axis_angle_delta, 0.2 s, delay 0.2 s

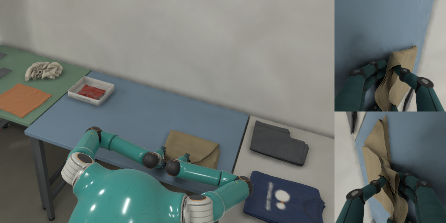R 529 -80 835, 79 -6 -61, -61 5 -79, 16, tips 0 -17 145, 12 16 146, -12 16 146. L 527 42 833, 79 1 -62, 62 3 79, 16, tips 0 17 146, 12 -16 147, -12 -16 146. Base. Camera -719 -323 2093, 77 23 -60, 35 -93 9

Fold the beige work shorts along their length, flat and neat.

right position: -0.6 -0.1 0.2; rotation: 0.16 0.99 -0.01 1.4; gripper: 2.0; thumb: 0.0 -0.2 0.0; index: 0.0 0.3 0.1; middle: 0.0 0.2 0.0
left position: -0.6 0.1 0.2; rotation: 0.14 0.99 -0.01 1.5; gripper: 2.0; thumb: 0.0 0.2 0.0; index: 0.0 -0.3 0.0; middle: 0.0 -0.3 0.0
base: 0.0 0.0 0.0
